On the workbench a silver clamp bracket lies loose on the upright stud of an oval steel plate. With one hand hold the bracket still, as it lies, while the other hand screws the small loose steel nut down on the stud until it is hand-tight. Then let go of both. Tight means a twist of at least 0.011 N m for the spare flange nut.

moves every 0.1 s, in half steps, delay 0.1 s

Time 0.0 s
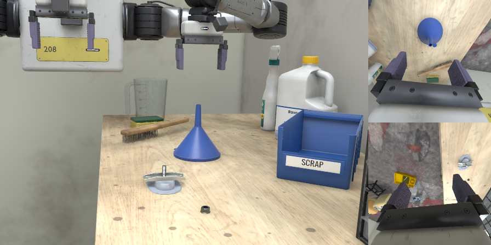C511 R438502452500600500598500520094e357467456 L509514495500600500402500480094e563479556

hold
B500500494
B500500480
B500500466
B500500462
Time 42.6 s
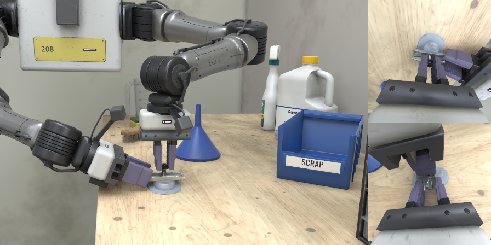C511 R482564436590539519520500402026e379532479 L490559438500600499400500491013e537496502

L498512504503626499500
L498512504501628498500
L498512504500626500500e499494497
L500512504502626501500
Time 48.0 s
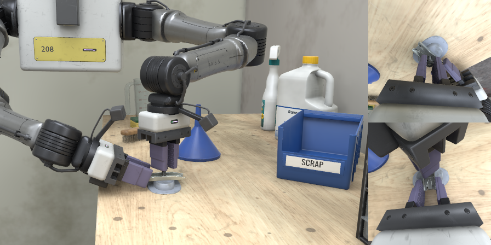C511 R482564436590539519520500402026e379532479 L490560438500600500430500429014e537497502

L500500500500500500496
hold
L500500500500500500496
L500504500500508500500
L499508502500524500500
L500512504500554500500
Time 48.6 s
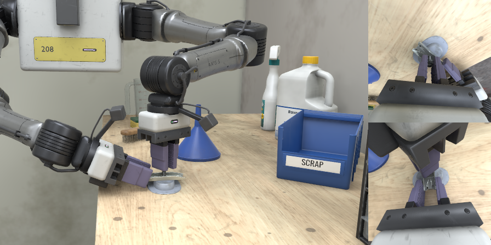C511 R482564436590539519520500402026e379532479 L490560438500600500429500430013e537497502

L500512504500592500500
L500512504500616500500e499496497
L500512504501624498500e499492497
L500512504501626498500e499494497
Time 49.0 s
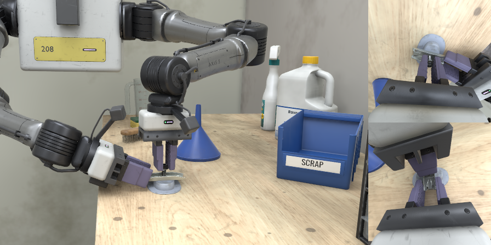C511 R482563436590539519520500402026e379532479 L490560438500600499402499480013e537497502

L500512504503626499500e500496500
L500512504503626499500e497500497
L500512504500626500500e499496497
L500512504500626500500
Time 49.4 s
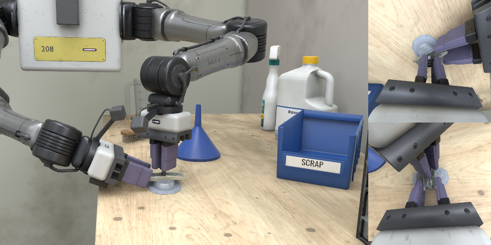C511 R482563436590539519520500402026e379532479 L490560438500600500423500564013e537495502

L500512504501626498500
L500512504501626498500
L500512504500626500500e500496500
L500512504500626500500e499492497
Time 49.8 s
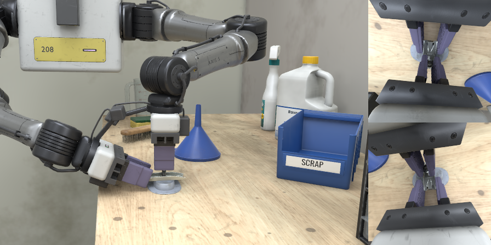C511 R482563436590539519520500402026e378532479 L490560438500600500502500600013e537494502

L500512504501626498500
L500512504501626498500
L500512504501626498500
L500512504500626500500e500496500
